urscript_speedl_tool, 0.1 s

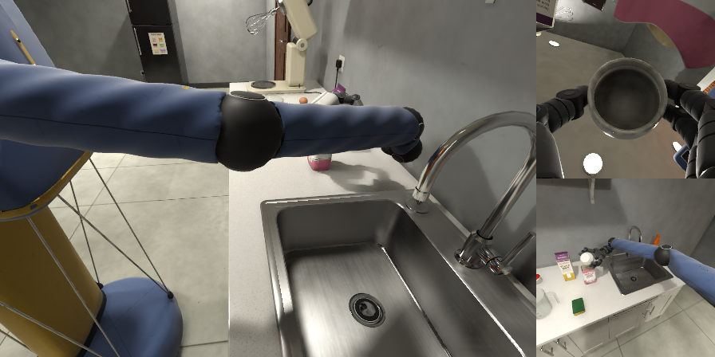R 183 285 800, -70 -18 69, -69 41 -59, 78, tips 0 -51 176, 15 48 178, -15 50 178. Camera 1413, 0 57 82, 100 0 0

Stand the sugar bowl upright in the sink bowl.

speedl(in_tool([-0.065, 0.029, -0.042, -0.18, 0.56, -0.16]), a=5)
rq_move(149)
set_thumb([0.000, 0.000, 0.000])
set_index([0.000, 0.000, 0.000])
set_middle([0.000, 0.000, 0.000])
